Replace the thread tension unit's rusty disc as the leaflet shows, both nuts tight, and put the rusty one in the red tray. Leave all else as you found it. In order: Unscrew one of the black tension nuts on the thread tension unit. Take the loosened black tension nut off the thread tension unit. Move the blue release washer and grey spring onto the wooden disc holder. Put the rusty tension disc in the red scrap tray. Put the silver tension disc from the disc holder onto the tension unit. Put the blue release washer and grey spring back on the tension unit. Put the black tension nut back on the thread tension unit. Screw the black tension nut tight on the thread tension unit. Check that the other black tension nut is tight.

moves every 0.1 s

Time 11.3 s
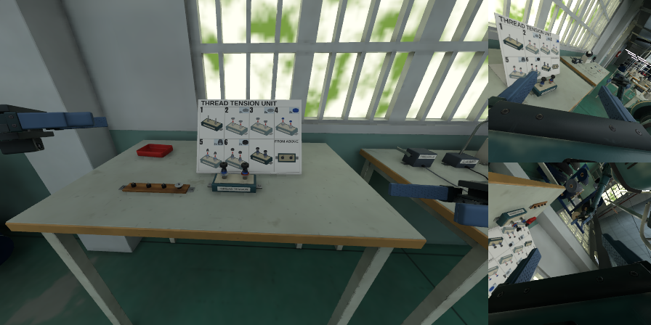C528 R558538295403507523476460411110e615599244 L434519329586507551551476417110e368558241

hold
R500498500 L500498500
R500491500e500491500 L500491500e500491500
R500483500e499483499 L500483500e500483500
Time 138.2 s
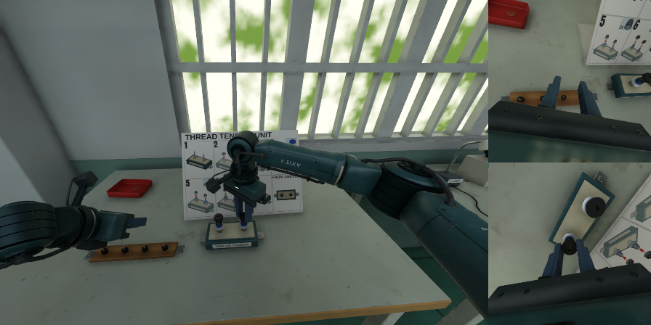C527 R500591341500600500429500570024e569543311 L432583331511568573599500485032e368544243

R500501500500518500500
R500501500500518500500
R500501500500519500500
R500501500500519500500
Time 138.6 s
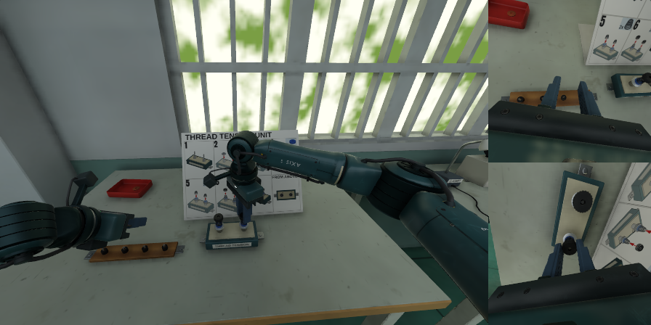C527 R500591341500600500451500587024e569543311 L432583331511568573599500485032e368544243

R500501500500518500500
R501500500500513500500
R501500500500508500500
R501500500500507500500
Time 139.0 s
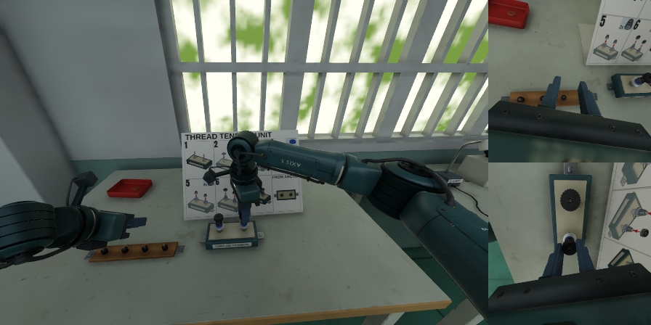C527 R500591341499600500469499595023e569543311 L432583331511568573599500485032e368544243

R500500500500507499500
R500500500500507499500
R500500500500506500500
R500500500500506500500
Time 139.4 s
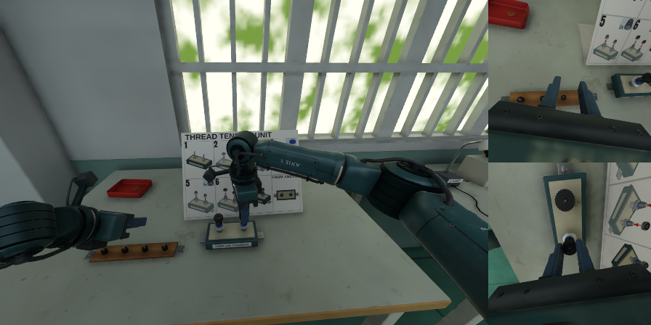C527 R500591341500600500478500597023e569543311 L432583331511568573599500485032e368544243

R501500500500507500500
R500500500500507500500
R500500500500507500500
R500500500500507500500
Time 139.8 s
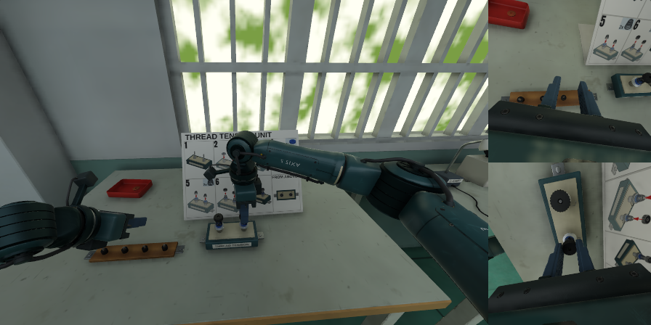C527 R500591341500600500487500599023e569543311 L432583331511568573599500485032e368544243

R500500500500507500500
R500500500500498500500
hold
hold
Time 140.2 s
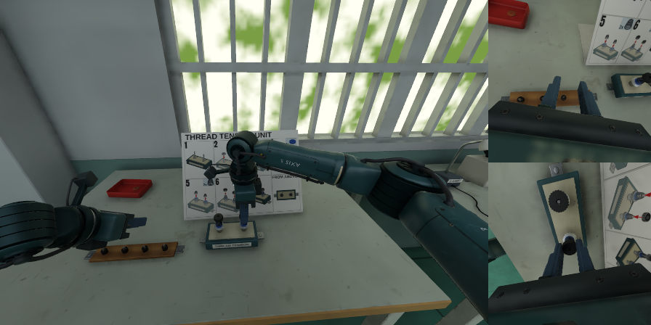C527 R500591341500600500488500599023e569543311 L432583331511568573599500485032e368544243

hold
hold
R500500500500499500515
hold
hold
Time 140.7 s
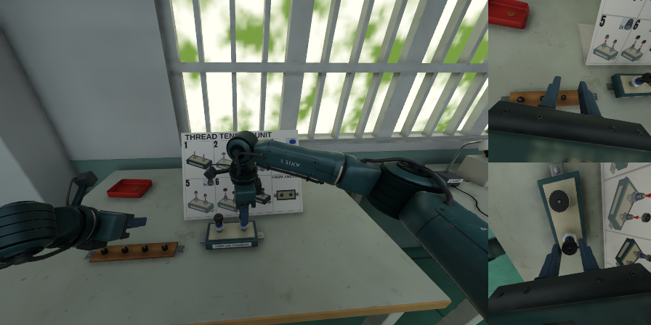C527 R500591341500600500487500599036e569543311 L432583331511568573599500485032e368544243

hold
R500496500
R500488500
R496483500500497500500
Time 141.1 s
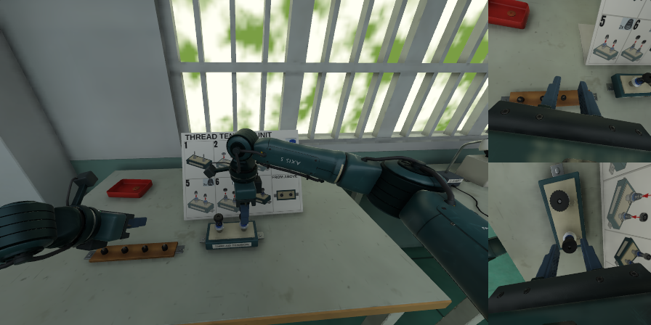C527 R500588341500600500487500599038e569542311 L432583331511568573599500485032e368544243

R491484499500494500500
R489490499500490500500
R491495499500486500500
R494498499500484500500
